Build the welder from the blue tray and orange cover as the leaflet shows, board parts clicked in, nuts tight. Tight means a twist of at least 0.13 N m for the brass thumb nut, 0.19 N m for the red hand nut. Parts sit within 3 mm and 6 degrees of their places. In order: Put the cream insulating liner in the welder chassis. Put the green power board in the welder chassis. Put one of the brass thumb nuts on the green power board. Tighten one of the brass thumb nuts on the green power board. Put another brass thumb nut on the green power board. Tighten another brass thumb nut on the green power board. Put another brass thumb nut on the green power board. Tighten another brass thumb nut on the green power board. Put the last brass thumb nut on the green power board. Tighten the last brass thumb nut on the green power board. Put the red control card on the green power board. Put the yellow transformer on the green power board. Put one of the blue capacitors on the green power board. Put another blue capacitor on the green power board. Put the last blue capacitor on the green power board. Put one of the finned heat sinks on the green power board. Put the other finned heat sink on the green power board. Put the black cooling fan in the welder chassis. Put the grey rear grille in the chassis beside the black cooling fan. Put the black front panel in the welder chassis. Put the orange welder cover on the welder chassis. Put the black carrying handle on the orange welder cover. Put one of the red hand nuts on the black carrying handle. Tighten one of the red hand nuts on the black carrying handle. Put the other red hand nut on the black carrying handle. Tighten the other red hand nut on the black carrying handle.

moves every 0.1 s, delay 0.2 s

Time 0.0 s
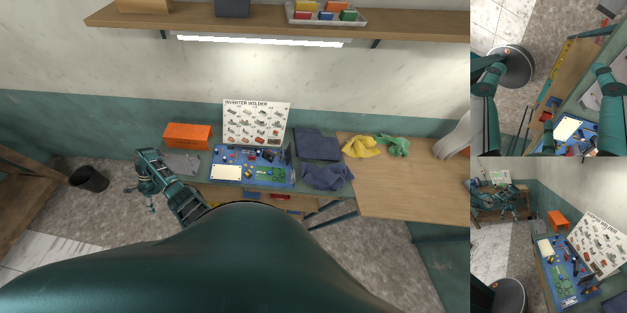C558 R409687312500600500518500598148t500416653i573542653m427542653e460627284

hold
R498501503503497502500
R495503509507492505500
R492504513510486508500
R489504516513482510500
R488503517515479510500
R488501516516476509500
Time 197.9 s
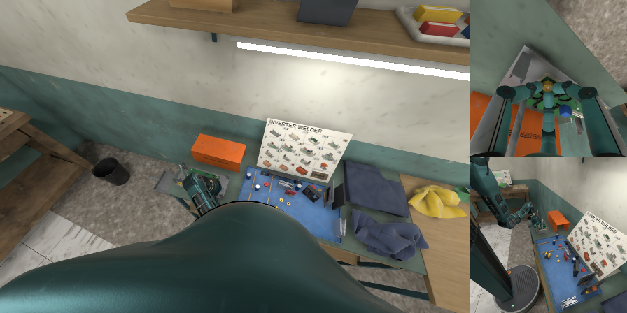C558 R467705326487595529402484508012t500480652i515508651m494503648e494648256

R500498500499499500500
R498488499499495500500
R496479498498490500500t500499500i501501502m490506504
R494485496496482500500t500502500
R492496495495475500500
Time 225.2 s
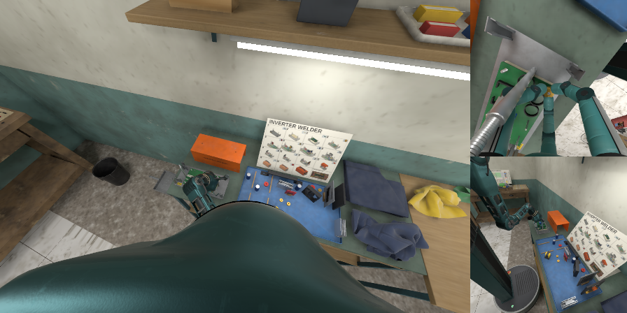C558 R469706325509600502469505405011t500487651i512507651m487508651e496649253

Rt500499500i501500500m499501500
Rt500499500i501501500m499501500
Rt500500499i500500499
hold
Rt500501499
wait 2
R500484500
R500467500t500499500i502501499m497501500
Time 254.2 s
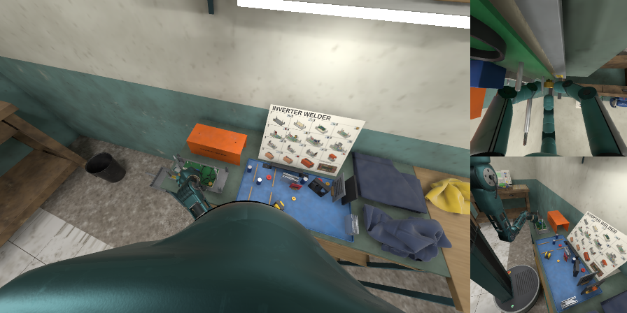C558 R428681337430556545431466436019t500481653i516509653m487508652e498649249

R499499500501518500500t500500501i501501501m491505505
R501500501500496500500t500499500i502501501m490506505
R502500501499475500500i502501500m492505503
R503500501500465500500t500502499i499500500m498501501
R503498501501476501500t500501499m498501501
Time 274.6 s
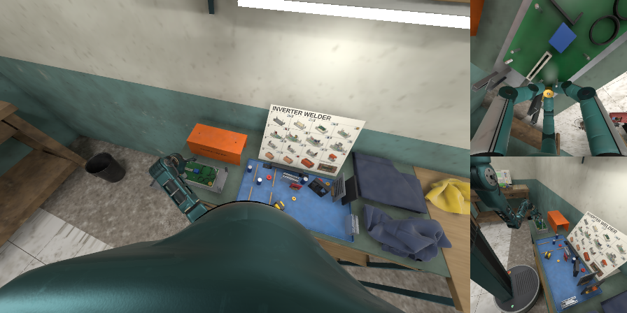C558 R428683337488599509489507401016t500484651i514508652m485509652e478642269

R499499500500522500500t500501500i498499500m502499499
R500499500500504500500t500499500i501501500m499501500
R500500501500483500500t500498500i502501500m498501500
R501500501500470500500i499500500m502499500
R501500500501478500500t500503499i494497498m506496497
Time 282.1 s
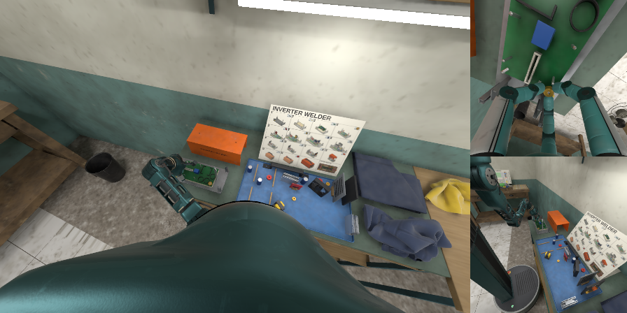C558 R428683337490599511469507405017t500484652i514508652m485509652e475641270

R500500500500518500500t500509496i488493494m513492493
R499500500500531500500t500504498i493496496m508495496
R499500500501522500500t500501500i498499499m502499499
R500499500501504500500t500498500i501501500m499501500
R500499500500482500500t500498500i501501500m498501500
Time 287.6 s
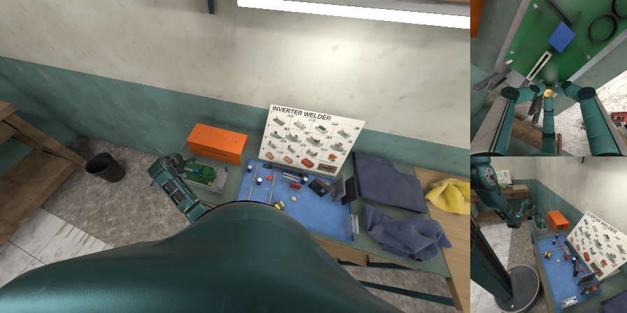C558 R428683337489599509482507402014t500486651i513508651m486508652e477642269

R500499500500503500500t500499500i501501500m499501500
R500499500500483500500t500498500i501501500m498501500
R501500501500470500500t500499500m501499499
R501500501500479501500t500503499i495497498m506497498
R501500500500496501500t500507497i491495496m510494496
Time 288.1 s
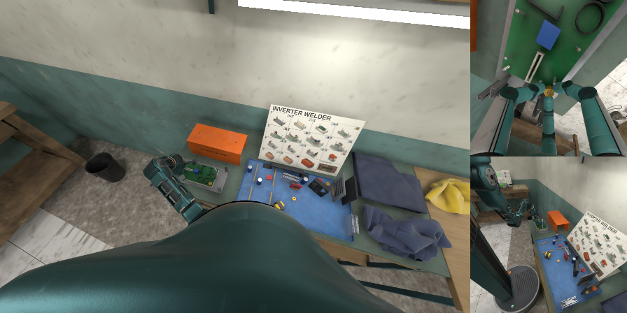C558 R428683337490599510475507403017t500484652i515509652m485509652e475641270

R500500499500517500500t500509496i488493494m513492493
R499500499500531500500t500505498i493496497m508495496
R499500500500522500500t500501500i499499500m502499499
R500500500500504500500t500499500i501501500m499501500
R500500500500483500500t500498500i502501500m498501500
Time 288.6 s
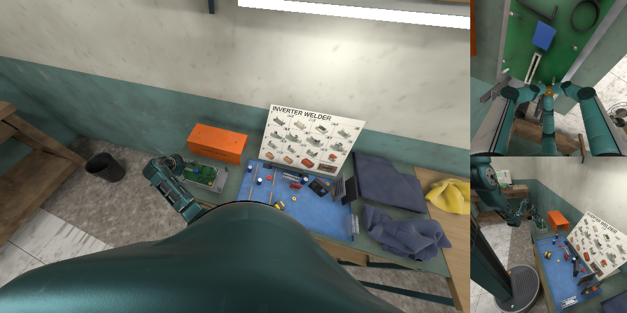C558 R428683337490599512463507407013t500486651i513507651m486508652e475641270

R501500501500469500500t500499500i500500501m501499499
R501500501500478500500t500504499i495497499m506497498
R500500500501497500500t500507498i491495496m510494496
R500500499500517500500t500509496i488493493m513492493
R499500499500530500500t500505498i493496496m508495496
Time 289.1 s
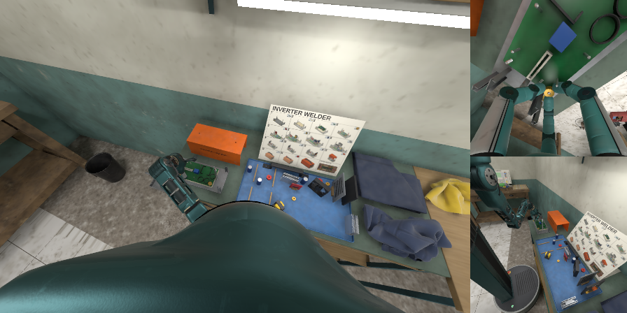C558 R428683337488599509487507401016t500485651i514508652m485509652e478642269

R499500500500522500500t500501499i498499499m502499499
R500499500500504500500t500499500i501501501m499501500
R500500500500483500500t500498500i502501500m498501500
R501500501500470500500t500499501i499500500m501500500
R501500501500478500500t500503499i495497498m505497498
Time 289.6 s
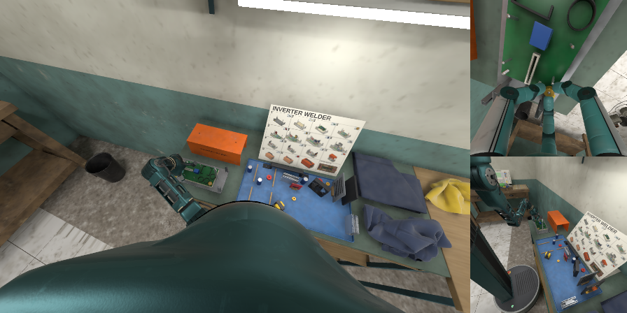C558 R428683337491599512463507407016t500485651i514508652m485508652e474640270

R500500500500496500500t500507498i491495496m510494496
R500500499500517500500t500509496i488493493m513492493
R499500499500531500500t500505498i493496496m508495496
R499500500501522500500t500501499i498499499m502499499
Rt500499500i501501501m499501500
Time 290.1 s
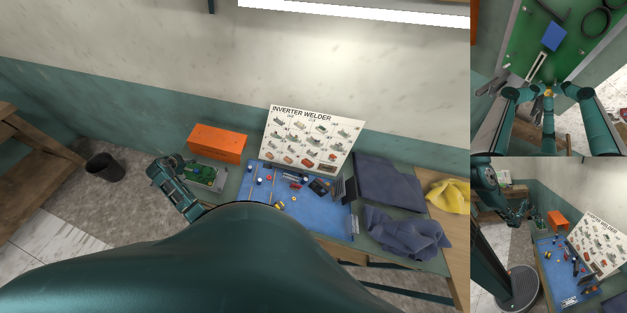C558 R428683337490599511470507405013t500486652i513507651m486508652e476642269

Rt500498500i502501500m498501500
Rm498501500
Rt500499500
hold
R500500500499497500500
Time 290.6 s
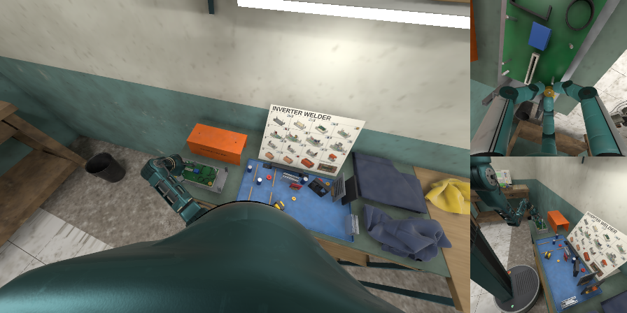C558 R428683337491599513458508410018t500484652i515509651m484509652e473640270

R501500501499482500500
R501500501500470500500t500501501i500500501m501500501
R501499501501479500500t500501500i499499500m502499500
R500499500501497500500t500505498i493496497m508495497
R499500499500517500500t500510496i487493494m513492493
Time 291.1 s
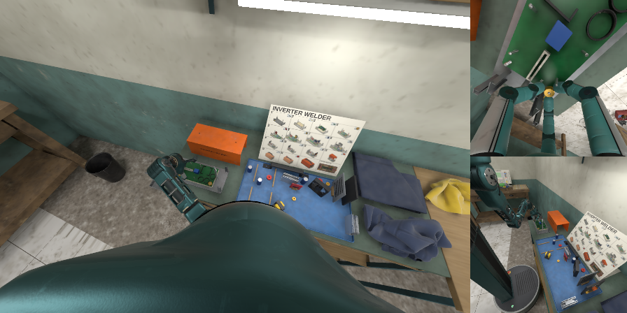C558 R428683337489599509485507401018t500484652i516509652m484509652e477642269

R499501499500530500500t500509496i488493494m513492493
R499500500500522500500t500505497i492496496m509495495
R500500500500504500500t500499500i499499500m502499499
R500500500500483501500t500495501i503502501m497502500
R500500501500470500500t500498501i501500501m501500500
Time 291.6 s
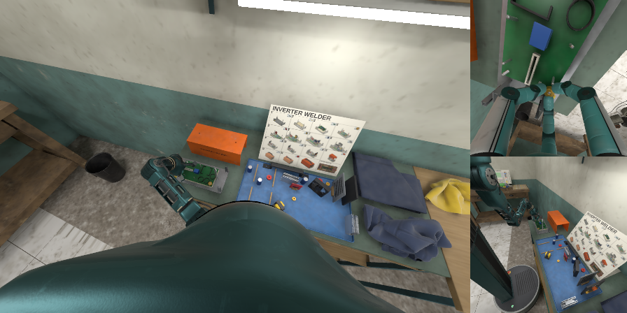C558 R428683337492599512459508409013t500486651i513508651m486508652e474640270

R501500501500479500500t500504499i495497498m506497498
R501500501500496500500t500508497i490494495m511494495
R500500500500517500500t500510496i487493493m514492493
R499500499500531500500t500505498i492496496m509495496
R499500500500522500500t500501499i498499499m503499499
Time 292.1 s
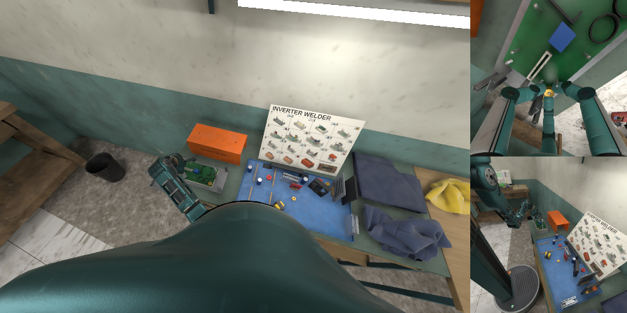C558 R428683337489599509482507402014t500486651i513508651m486508652e477642269

R500499500500504500500t500499500i501501500m499501500
R500500500500483500500t500498500i502501500m498501500
R501500501500470500500i499500500m501499499
R501499501500478500500t500503499i495497498m506497498
R500500500500496501500t500507498i490494496m510494496
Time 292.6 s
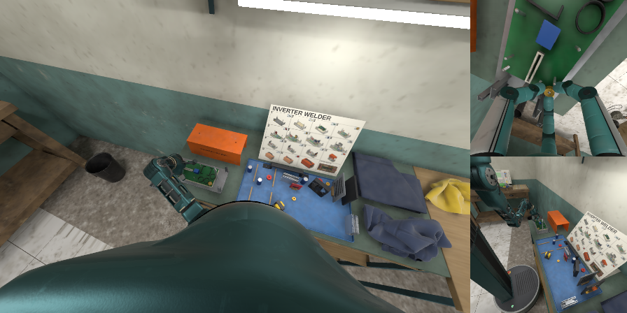C558 R428683337490599511468507405017t500485652i515509652m485508652e475641270

R500500499500517501500t500509496i488493494m514492493
R500500499500530500500t500505498i493496497m508495496
R499500500501522499500t500501499i498499499m502499499
R500500500500504499500t500499500i501501500m499501500
R500500500500483500500t500498500i502501500m498501500
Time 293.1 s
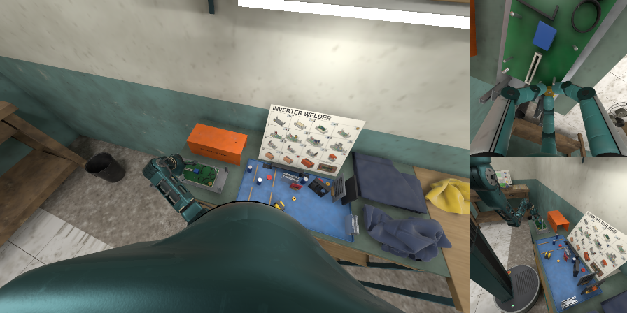C558 R428683337491599512460507409013t500486651i514508652m486508652e475641270

R501500501500470500500t500499501i499500500m502499500
R501500501500478500500t500503499i495497498m506496497
R500500501500496501500t500507498i490494496m511494495
R499500499500517501500t500509496i488493494m514492493
R499500499500531500500t500504498i493496497m508495496
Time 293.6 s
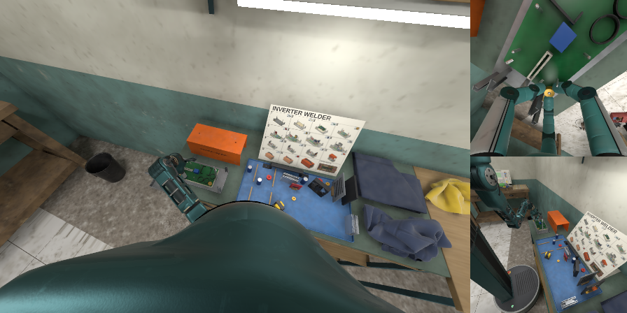C558 R428683337489599509487508401016t500485652i514508652m485508653e477642269

R499500500500522500500t500501499i498499499m502499499
R500499500500504500500t500499500i501501500m499501500
R500500500500483500500t500498500i502501500m498501500
R500500501500470500500t500498501i500500501m501500500
R501500501500478500500t500502500i497498499m504497498
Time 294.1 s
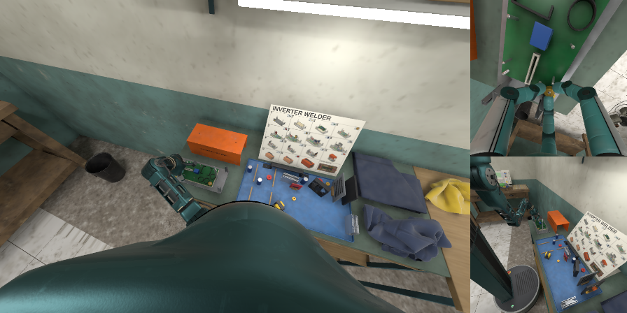C558 R428683337491599512463507407016t500485652i515508652m485508652e474640270

R501500500500496500500t500506498i491495496m510494496
R500500500500518500500t500510495i486492492m514492492
R499500500500531500500t500505497i492496496m509495495
R499499500501522500500t500501500i498499500m502499499
R500499500501504500500t500498501i502501501m499501501
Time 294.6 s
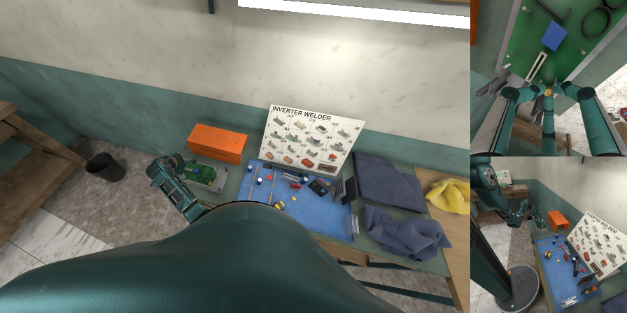C558 R428683337489599510476507403014t500486651i513508651m486508652e476641270

R500500501500483500500t500498500i502501500m498501500
R501500501500469500500t500499500i499500500m501500500
R501500501500478500500
R500500500500497500500t500500501
R499500499500518500500
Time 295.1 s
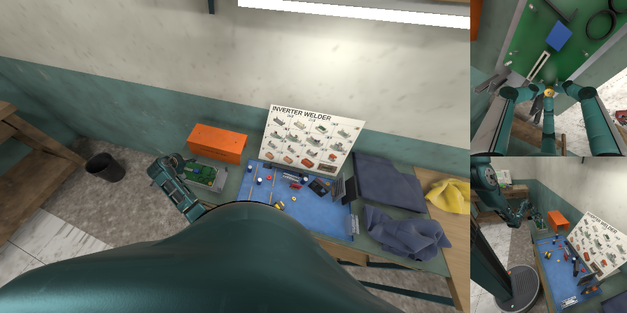C558 R428683337489599510481508402017t500484652i516509652m485509652e477642269

R499500499500530500500t500497501i502501500m499501500
R499500500500521500500t500497500m498501500
R500500501500504500500
R501500501500483500500i502501500m498501500
R501500501500470500500t500503500i498499500m501499500
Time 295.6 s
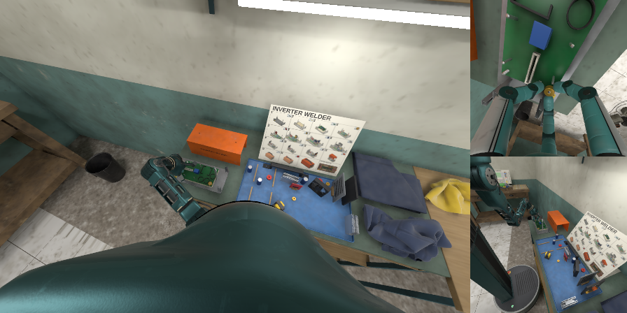C558 R428683337491599512459508409020t500481653i516509652m485509652e474640271

R501500500500478500500t500504499i496497498m505497498
R501500500500496500500t500507497i491495496m510494496
R500500500500518500500t500510495i487492493m514492493
R499500500500531500500
R499500500501522500500t500504498i492495496m509495495
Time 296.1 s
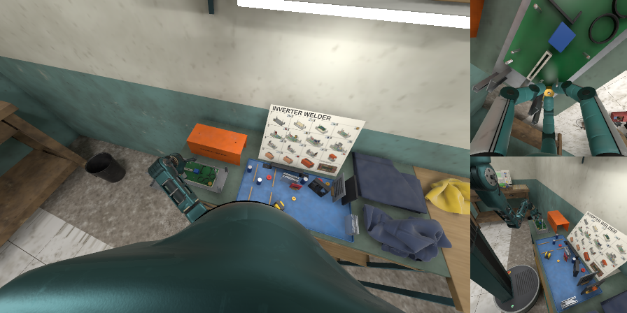C558 R428683337488599509486507401015t500485652i514508651m486508652e477642269

Rt500498500i498499499m502499498
R500499501500500500500t500495501i503502501m497502500
Rt500495502m497502501
Ri504502501m497502501
Ri502501501
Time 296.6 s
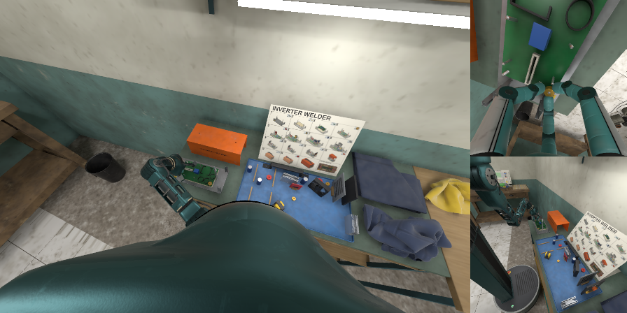C558 R428683337492599512458508410018t500483651i515509652m485509652e473640271

R499500500500497500500
R500501501500482500500
R501501501500470500500t500503500i497499500m501500501
R501501501500478501500t500503499i497498499m503498499
R500501500500496501500t500507497i493496496m508495496
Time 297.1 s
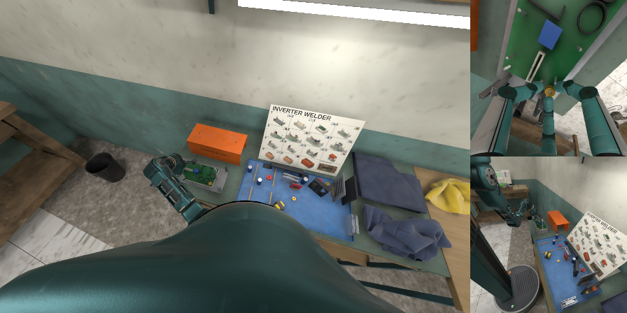C558 R428683338490599511475508403022t500481653i517510652m483510653e475641270

R499501499500518500500t500508496i491495495m510494495
R499501500500531500500i491495495
R499500500500521500500t500503499i494497498m506497497
R499499500500504500500t500498501i499500500m501500500
R500499501500483500500t500495501i502501501m497502501
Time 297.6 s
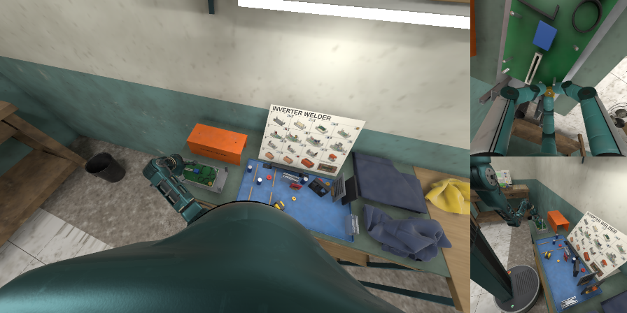C558 R428684337491599512460507408014t500486651i514508651m486508651e475641270

R501500502500470500500t500499500i499500500m500500501
R501500501500479500500t500505498i494496497m506497497
R500500500500496500500t500510496i488493494m512493494
R499501500500517500500t500510496i487493493m513492492
R499500500500530500500t500504498i492496496m508495496
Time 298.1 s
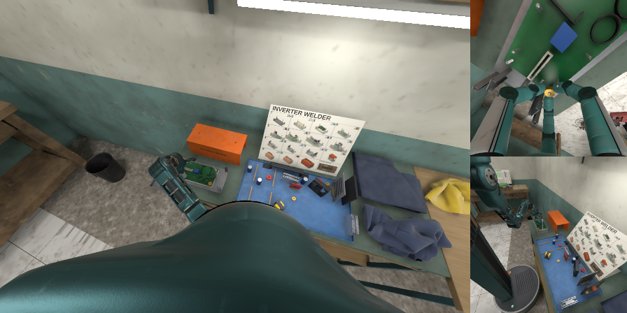C558 R428683338488599509487507401015t500486651i514508652m486508652e477642269

R499499500501522500500t500501500i498499499m502499499
R499500500501504500500t500498500i501501500m499501500
R500500501500483500500t500498500i501501500m498501500
R501500501499470500500t500499501i499500500m501500500
R501500501500479500500t500503500i495497498m505497498
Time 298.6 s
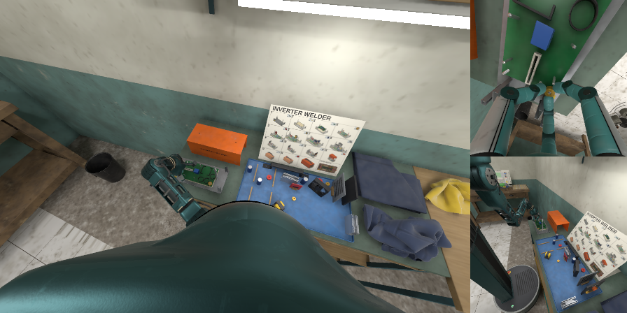C558 R428683338491599513460508409015t500486651i515509652m486508652e474640270

R500500500501497501500t500507498i490494496m510494496
R500500499500517501500t500509496i487493494m513492493
R499500500500530500500t500504498i492496496m508495496
R499500500500522499500t500501499i498499499m502499499
R499500500500504500500t500499500i501501500m499501500
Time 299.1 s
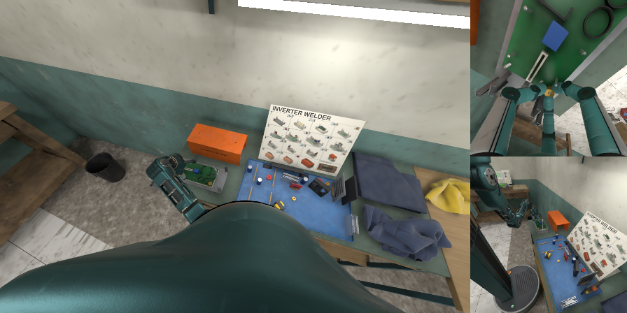C558 R428683337489599510476507403013t500487651i514508651m486508652e476642269

R500500501500483500500t500498500i502501500m498501500
R500500501500470500500t500499501i499500500m501500500
R501500501500478500500t500503499i494496498m506496498
R501500500500496501500t500508497i489493495m511493495
R500500500500518500500t500509496i487492494m513492493
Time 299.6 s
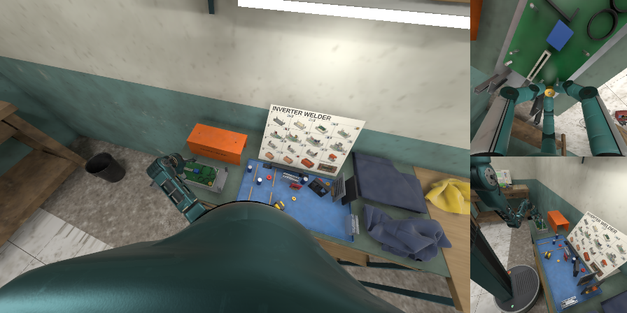C558 R428683338489599509485507401017t500485652i515509652m485509652e477642269

R499500500500531500500t500505498i492496496m508495496
R499500500501521500500t500501499i498499499m503499499
R500500500500504500500t500499500i501501500m499501500
R500500501500483500500t500498500i502501500m498501500
R500500501500470500500t500498501i499499501m500500501
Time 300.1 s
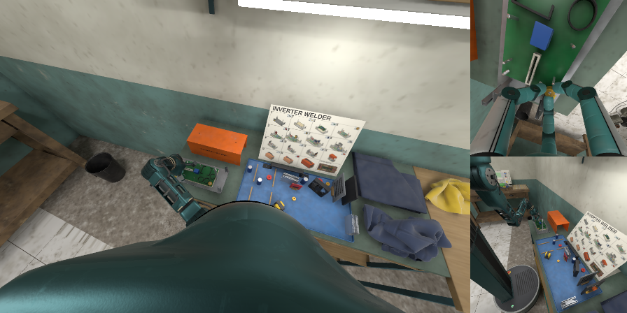C558 R428683337491599513459508409014t500486651i515508652m486508652e474640270

R501500501500478500500t500501500i497498499m504498499
R501500501500496500500t500506498i491495496m509495496
R500501500500518500500t500510495i487492493m514492492
R499500500500531500500t500494501i502501501m497502500
R499500500501522500500t500492501i504502501
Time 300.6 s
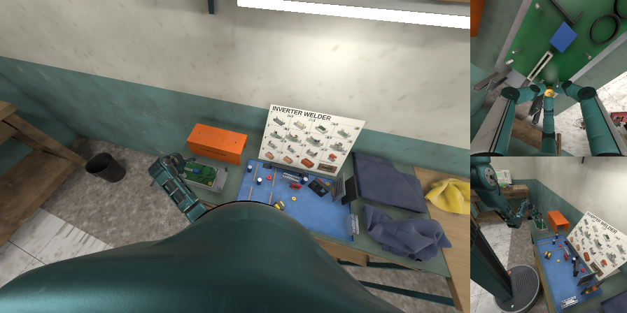C558 R428683338489599509482507402014t500487651i514508651m486508652e477642269

R499500500501504500500t500491502m496502501
R500500501500483500500t500497501i504502501m496502501
R500500501499469500500t500503500i502501501m501500501
R501500501500478500500t500503499i498499500m503498499
R501501500500497501500t500506497i493496497m509495496
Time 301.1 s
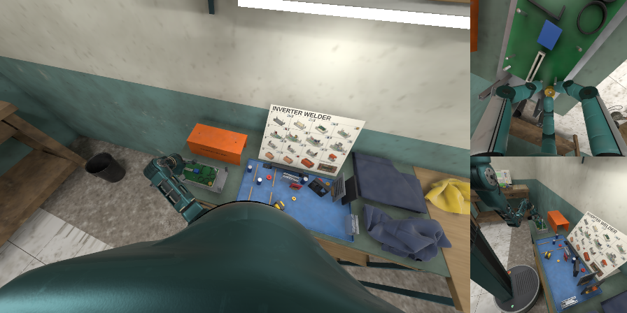C558 R428683338490599511475508403024t500479653i517510652m483510653e475641270

R500501499500518501500t500509496i487493494m513493493
R499500500500530500500t500509496i487492493m513492493
R499499501500521500500t500504498i492495496m509495495
R499499501500504500500t500498501i498499499m502499499
R500499501500483500500t500495502i503502501m497502501
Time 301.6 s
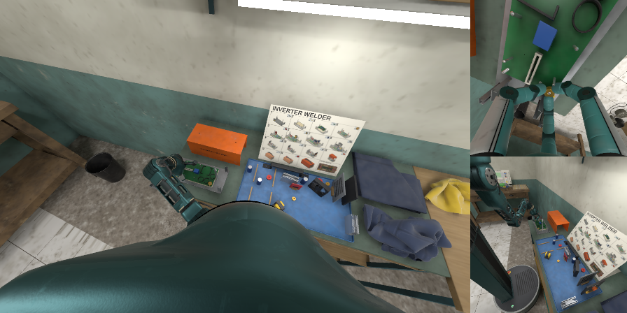C558 R428684337491599512461507408013t500486650i513508651m486508651e475641270

R500499502500470500500t500497501i500500501m500500501
R500500501501478500500t500502499i494497497m506496497
R500500500501496500500t500508497i488493494m512493494
R500500500500517500500t500509497i487492493m513492493
R499500500500530500500
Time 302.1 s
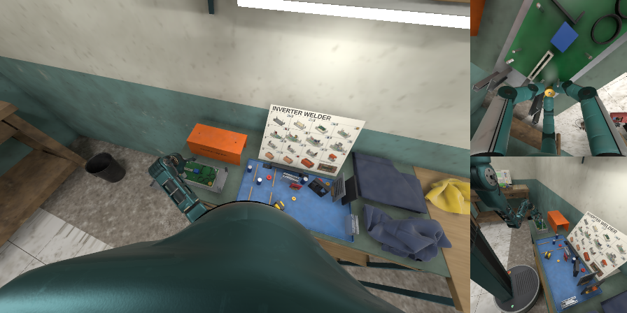C558 R428683338488599509487508401016t500484651i514508652m486508652e477642269

R499500500500522500500t500502499i492495496m509495495
R500500501500504500500t500498501i498499499m502499499
R500500501500483500500t500494502i502501501m497502501
R500500501500470501500t500494502i503502501m496502501
R501500501500478501500
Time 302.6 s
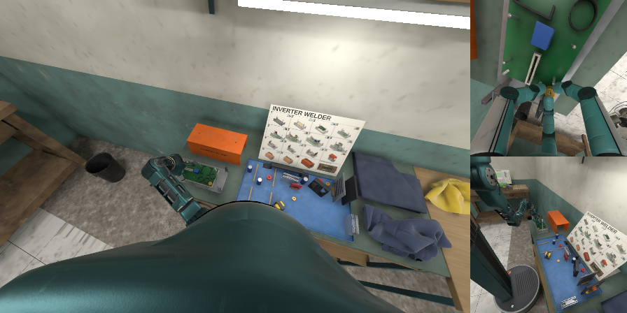C558 R428683338491599512464508407015t500485651i515508652m486508652e474640271

R501500501501492500500i502501501
hold
R500500500500500500500
hold
Rt500503500i498499501m503498500
